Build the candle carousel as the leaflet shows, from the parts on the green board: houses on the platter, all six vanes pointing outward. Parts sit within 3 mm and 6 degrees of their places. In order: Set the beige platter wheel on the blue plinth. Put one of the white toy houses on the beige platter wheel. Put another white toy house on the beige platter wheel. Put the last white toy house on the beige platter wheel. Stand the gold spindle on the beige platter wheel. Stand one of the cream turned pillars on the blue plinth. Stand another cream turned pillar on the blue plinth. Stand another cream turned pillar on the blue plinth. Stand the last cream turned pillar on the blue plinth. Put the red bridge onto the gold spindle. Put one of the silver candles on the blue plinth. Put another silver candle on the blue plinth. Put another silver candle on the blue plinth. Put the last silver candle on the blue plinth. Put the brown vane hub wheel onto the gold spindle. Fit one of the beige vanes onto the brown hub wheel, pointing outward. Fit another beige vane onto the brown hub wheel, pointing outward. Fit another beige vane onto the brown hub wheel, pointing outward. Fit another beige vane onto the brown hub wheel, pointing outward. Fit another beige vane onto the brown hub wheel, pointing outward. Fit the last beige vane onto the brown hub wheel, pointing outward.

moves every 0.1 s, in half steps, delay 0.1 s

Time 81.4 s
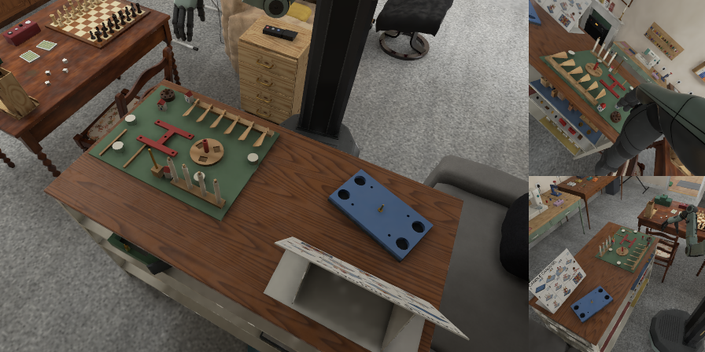C555 R441684549500600500468500405115t519487648i527625649m505626650r484626645e519672576

hold
B505500503
B516500511
B527500518
B532501521
B527500519
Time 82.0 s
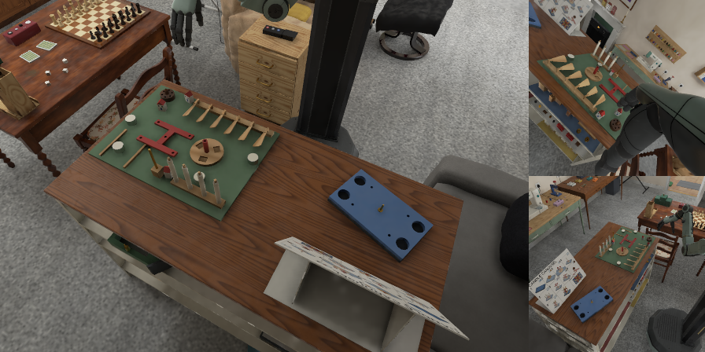C555 R441684536500600499472499404115t519487648i527625649m505626650r484626645e518672568

B514500508
B510500497
B519500486
B532499477
B542499471
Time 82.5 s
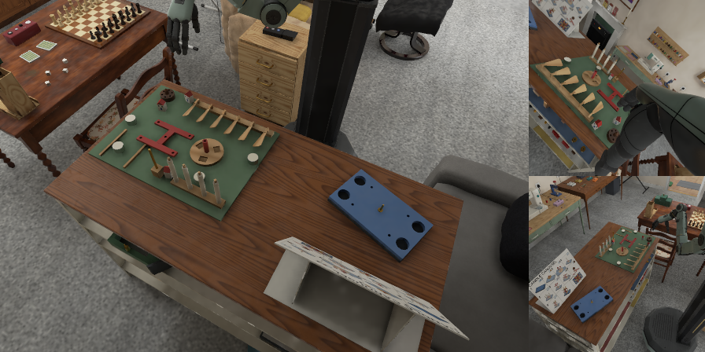C555 R439683528499600499473499404115t519487648i527625649m505626650r484626645e515672556

R494506482 B548499470
R498502496 B546499470
B538499473
B526499482
B512500492
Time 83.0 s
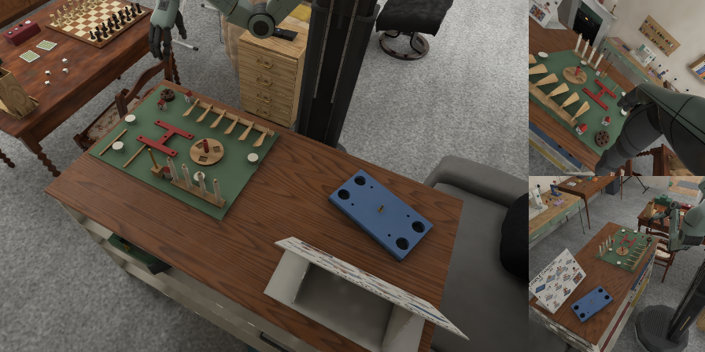C555 R425684520500600500462500408115t519487648i527625649m505626650r484626645e506672542

hold
R504498500
hold
hold
hold
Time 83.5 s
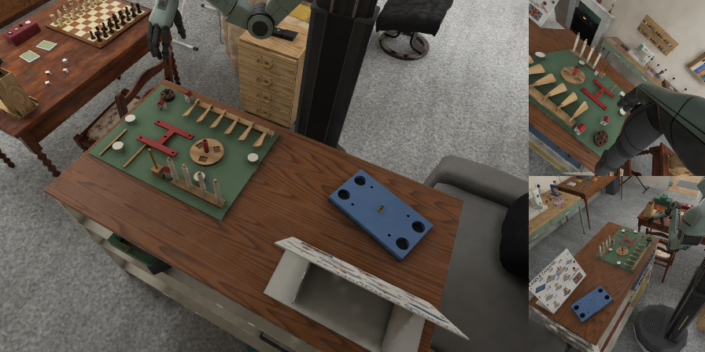C555 R425684520500600500461500408115t519487648i527625649m505626650r484626645e504672540

hold
hold
hold
Rm500499500
Ri498500500m500486501r500492501
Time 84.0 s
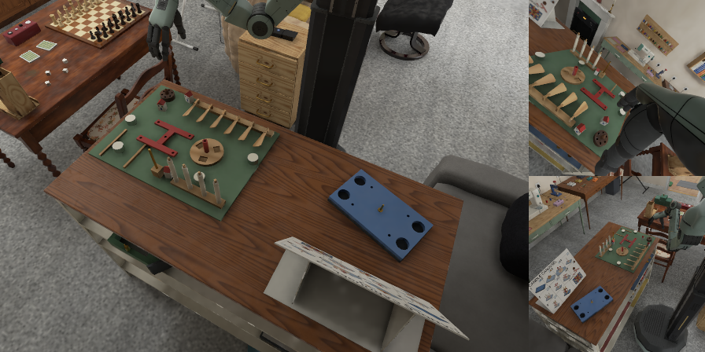C555 R425684519500600500461500408115t519487648i527625649m505626650r484626645e504672540

Ri495500500m501449485r500462497
Ri493500499m502432456r502428468
Rm502448447r502436444
Rm502478461r504466441
hold
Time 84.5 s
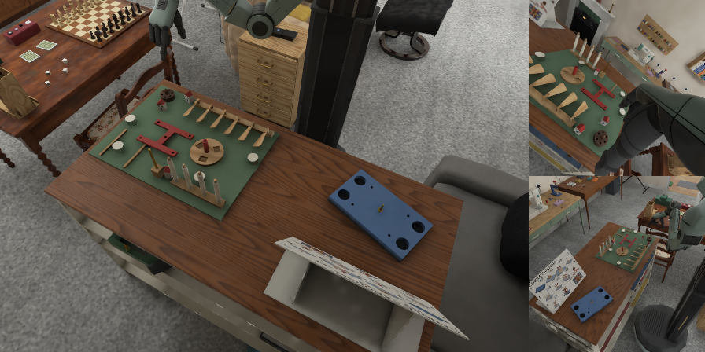C555 R425684519500600500461500408084t519487647i520625648m507554603r486551603e504672540

Rm500498492
Rm500500494r500500496
hold
hold
hold
hold
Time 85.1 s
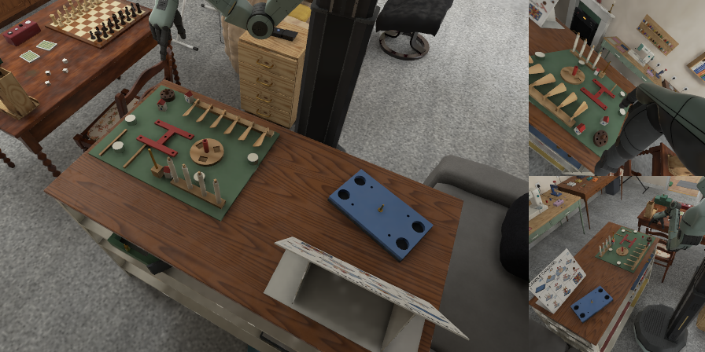C555 R425684519500600500461500408083t520487647i520625648m508552589r487549580e504672540

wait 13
R502492488t500502501i499492502
R504484470t500505501i500488502
R511486442t500508501i500486501
R517494418500502500500t500510501i500489500
R521504402t500510501i500490500
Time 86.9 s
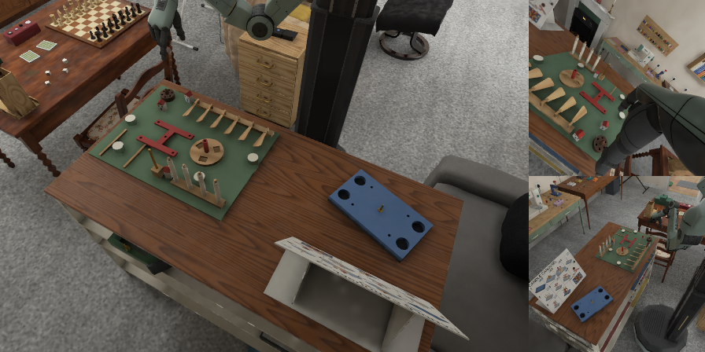C555 R426682513500600500461500408073t520491648i520613650m508552589r487549579e504673537

R525510398500502500500t500507500i500490500
R529520400500502500500t500505499i500489500
R531526402498504500500t500503498i500489500
R535532404t500506499i500489500
R537536406t500508500i500489500
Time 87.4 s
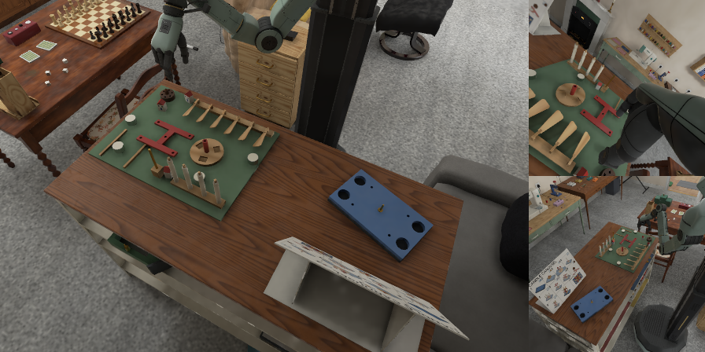C555 R433686486500600500458500409052t520503649i520596650m508552589r487549579e511677524

R539540408500502500500t499510500i500490500
R541542410t500511500i500495500
R541546414t500511500i500496500
R543550416498502502500t500511500i500498500
R543552418t500511500
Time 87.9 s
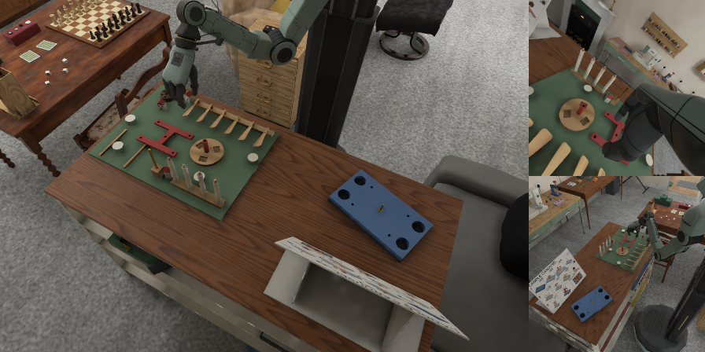C555 R444697461500600501457501410032t519518649i520584650m508552589r487549579e522683515

R541554424t500503499i500495499
R535556434t501514497i502483496m500500498r500500498
R529554448t500501500i500501500m500500501r500499500
R518544470i500503501m500500501
R508532486498502500500t500497502i499510502r500500501
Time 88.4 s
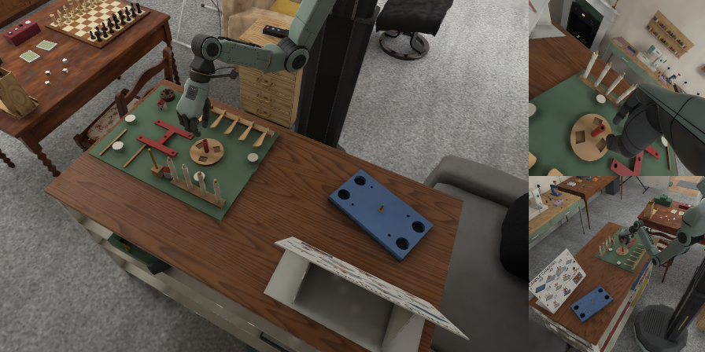C555 R454712441500600501456500410011t520532647i521573648m508552588r487549578e532686511

R502518496
Ri499502500
Rt500501500
hold
R500500500
R500510500
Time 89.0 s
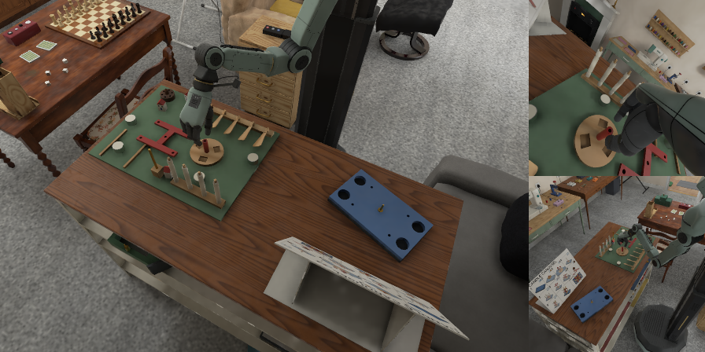C555 R455716439500600500456500410019t520529649i520582650m508552590r487549579e534687511

R500522500
R500530500
R500532500
R500526500
R500516500
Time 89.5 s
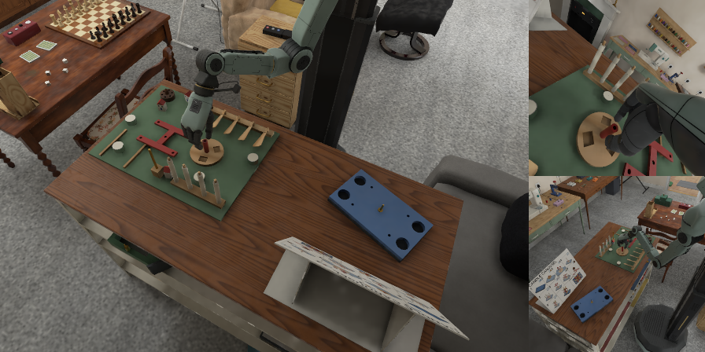C555 R455722439500600500456500410019t520529649i520582650m508552590r487549579e535688512

R500506500
hold
Rt500503500i500499500
Rt500506500i501496500
Rt500506500
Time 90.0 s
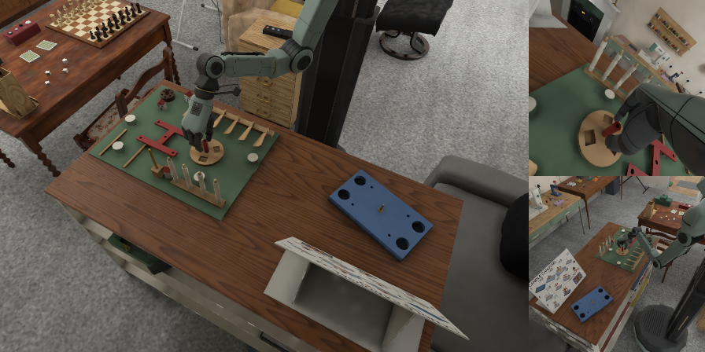C555 R455724439500600500456500410018t520530649i520582650m508552590r487549579e536688512

Rt499506500i500496500
Rt500505500i500496500
Rt500505499i500496500
Rt500500499i500495500
Rt500499500i500495500
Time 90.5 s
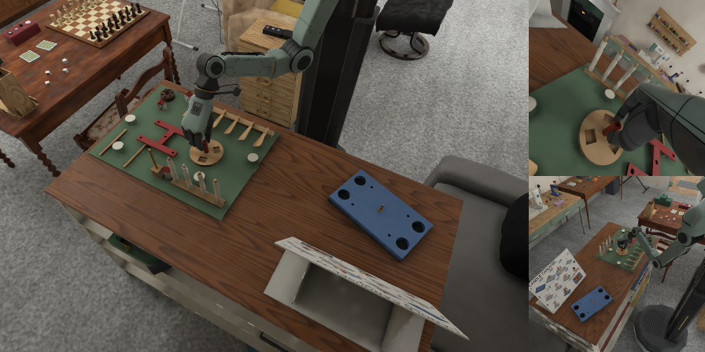C555 R455724439500600500456500410006t520539649i521576650m508552590r487549579e536688512

Ri501495500
Rt500502499i500498499
Rt501506498i501496498m500500497r500500498
Rm500499496r500500496
Rt500504499i500497499
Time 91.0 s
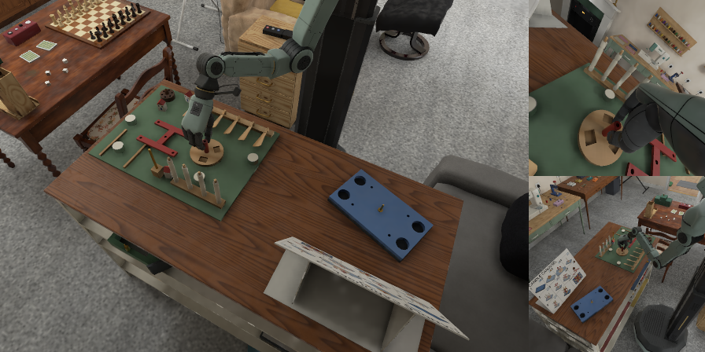C555 R455725439500600500456500410004t520539648i521572649m508552588r487549578e536688512

Rm500500496r500500496
Rm500500496r500500497
Rm500500496r500500497
Rm500500497r500501497
R500498500i501496499m500501497
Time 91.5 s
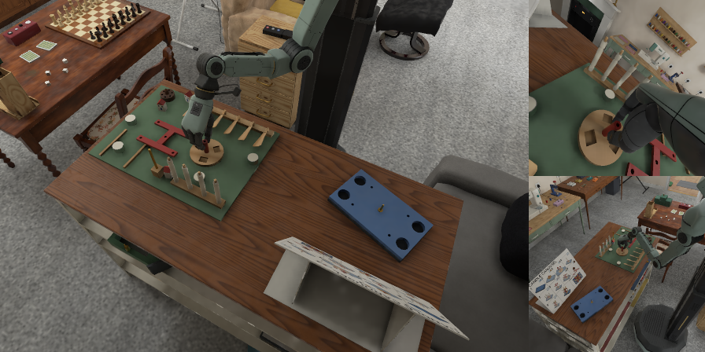C555 R455725439500600500456500410004t519539648i521572649m508552582r487549573e536688512

R502486498r500501498
R510472496t501504499m500501498r500501499
R532466486500498500500r500501499
R556466475502496500500t500505499i500495499m500500498r500501499
R574466465502494500500t501506499m500500498r500501498
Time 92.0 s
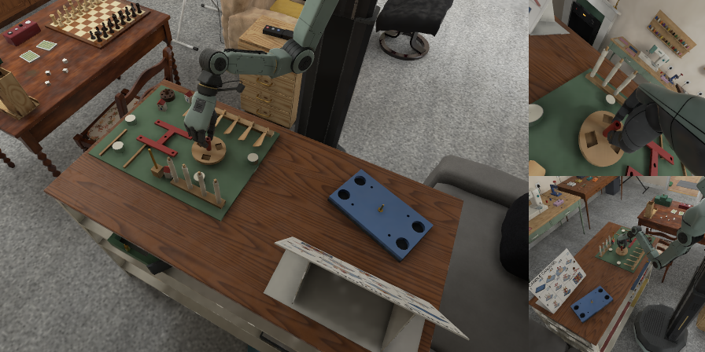C555 R460719437500600500456500410004t519539648i522572649m508553579r487551570e537688512

R584466459500492500500t501507499i501493498m500501498
R588466459500490498500m500501498
R590468459500490498500t501508498i501492498r500500499
R590470459500490498500
R592472459500490498500
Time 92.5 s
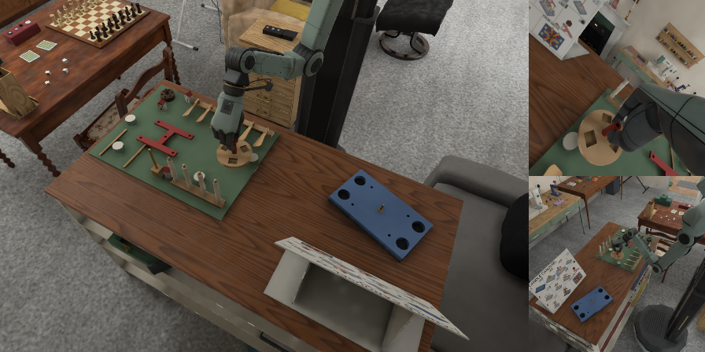C555 R481710428499600500463500407004t519539648i522571650m508554576r487551568e545690510

R592472457500490498500
R594474459500488498500
R594478459500488498500
R594482459500488500500
R594486461498490498500
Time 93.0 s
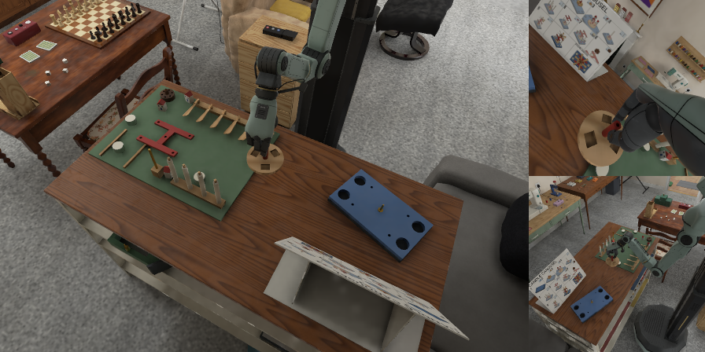C555 R510703415499600500473500404004t519540648i521571650m508554576r487551568e552691507

R596490461498490498500
R596494461500488498500
R596496461500488498500
R596498459500490500500
R596500459500490500500
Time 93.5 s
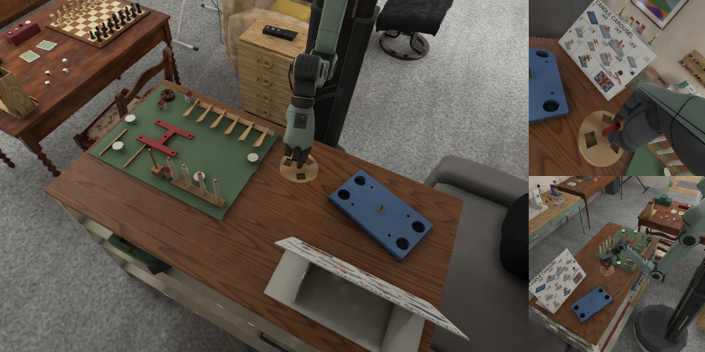C555 R536701405500600500483500401004t519540648i521571650m508554576r487551568e559691504

R596502461498490498500
R596504461498490498500
R594504461500490498500
R594504459500490498500
R596506459498490500500
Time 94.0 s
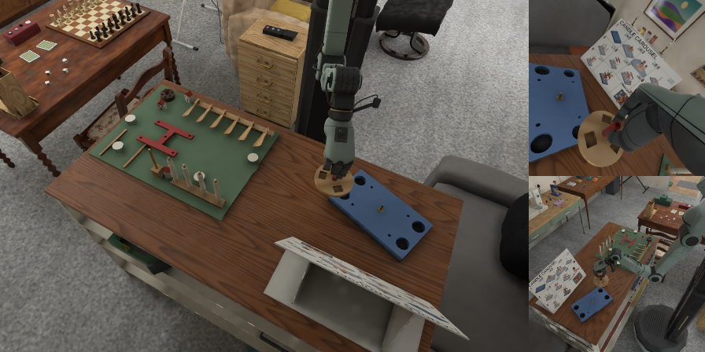C555 R563702394500600501492501400004t519540648i521571650m508554576r487551568e565690498

R596508459498490500500
R592506461498490498500
R588508463500492498500
R578508465498494498500
R566510471
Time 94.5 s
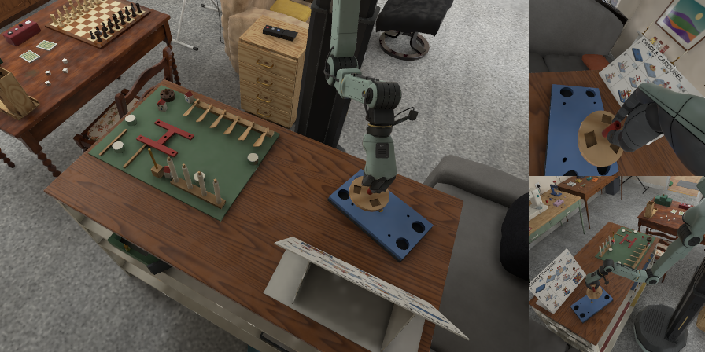C555 R589704383500600501501501400004t519540648i521571650m508554576r487551568e573686490

R548514480498498500500
R532516486
R514516492
R502516498
hold
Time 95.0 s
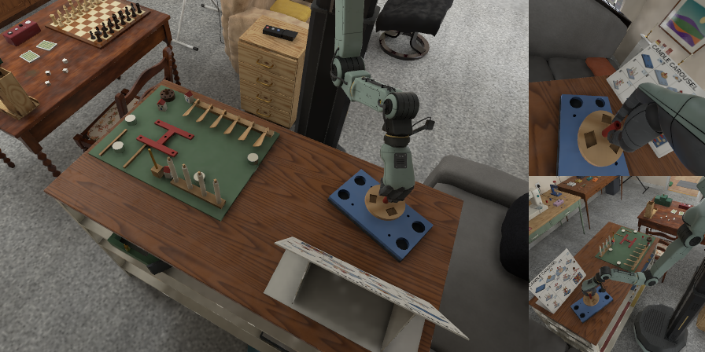C555 R599709379499600500502500400004t519540648i521571650m508554576r487551568e578684486

R498502502
hold
hold
hold
R502500502496504498500
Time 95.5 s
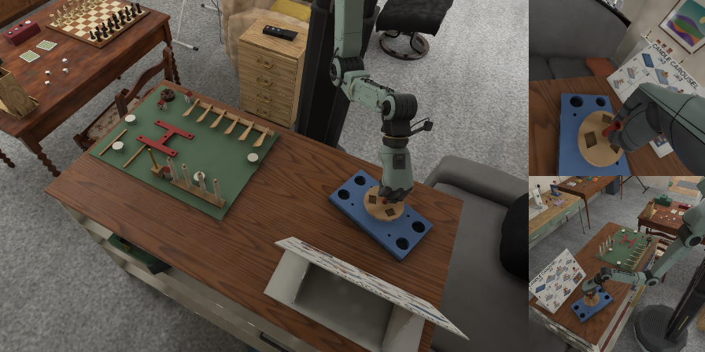C555 R598710379500600499502500400004t519540648i521571650m508554576r487551568e577685487

R502502506494508496500
R502502504496506498500
hold
R500500500
hold
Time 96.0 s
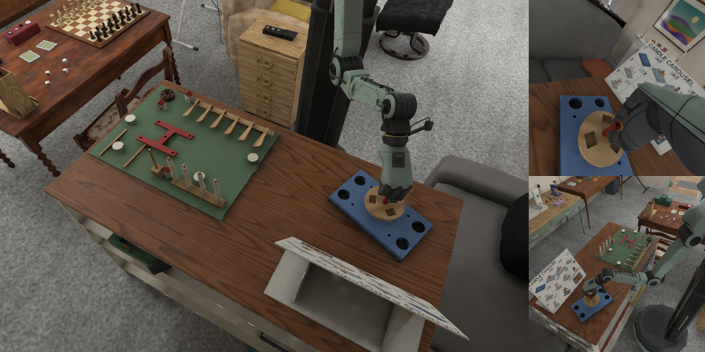C555 R599710379501600497498497400004t519540648i521571650m508554576r487551568e577686490

hold
R500500502500502498500
R500502502500504498500
R498502500500504498500
hold
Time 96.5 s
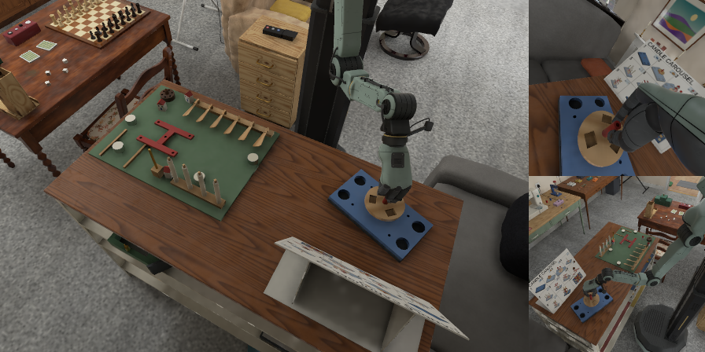C555 R599710379502600497496497400004t519540648i521571650m508554576r487551568e577686490

R500502500
R500506500
R500510500
R500510500t502508498
R500510500
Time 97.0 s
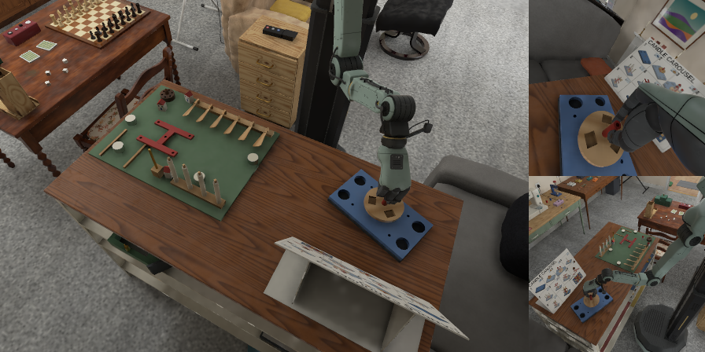C555 R599712379503600497496497400004t519540648i521571650m508554576r487551568e577686490

R500510500
R500510500
R500510500
R500510500
R500510502
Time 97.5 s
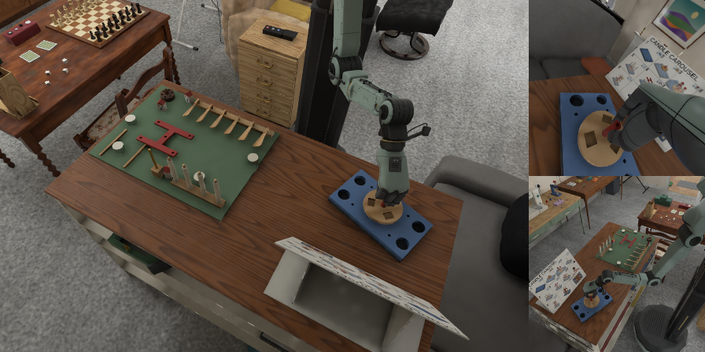C555 R599715379503600497496497400004t519540648i521571650m508554576r487551568e577686491

R500510502
R500510500
R500510500
R500510500
R500508500
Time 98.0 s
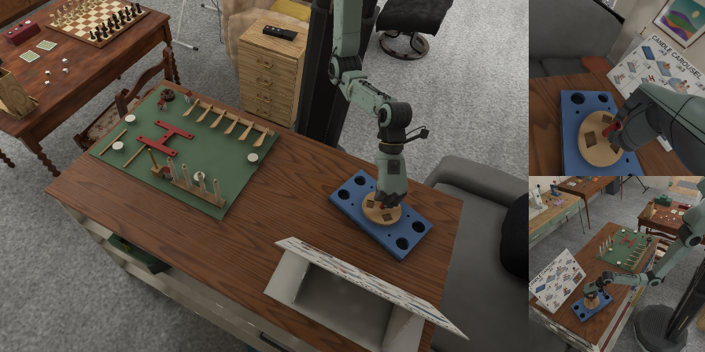C555 R599718379503600497496497400004t519540648i521571650m508554576r487551568e577687492

hold
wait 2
Rt501504499i501496499
Rt499500500i500499500
Rt500499500i500501500
hold
